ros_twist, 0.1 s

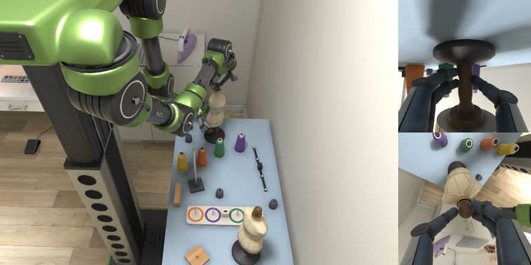R 331 377 1116, -24 13 -96, -80 -59 11, 23, tips 0 -20 145, 12 20 147, -12 20 146. L 325 380 830, 59 -67 -45, 78 62 11, 19, tips 0 19 145, 12 -19 145, -12 -15 146. Base. Camera 281 -705 1977, -2 68 -74, 100 3 0

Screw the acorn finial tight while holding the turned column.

right_twist: {linear: {x: 0.000, y: 0.000, z: 0.000}, angular: {x: 0.00, y: -0.02, z: 0.02}}
right_gripper: {position: 0.016}
right_thumb: {thumb_x: 0.000, thumb_y: 0.010, thumb_z: 0.000}
right_index: {index_x: 0.000, index_y: 0.017, index_z: -0.003}
right_middle: {middle_x: 0.000, middle_y: -0.011, middle_z: 0.000}
left_twist: {linear: {x: 0.000, y: 0.000, z: 0.000}, angular: {x: 0.00, y: 0.00, z: 0.00}}
left_gripper: {position: 0.004}
left_thumb: {thumb_x: 0.000, thumb_y: 0.000, thumb_z: 0.000}
left_index: {index_x: 0.000, index_y: 0.000, index_z: 0.000}
left_middle: {middle_x: 0.000, middle_y: 0.000, middle_z: 0.000}
cmd_vel: {linear: {x: 0.000, y: 0.000}, angular: {z: 0.00}}
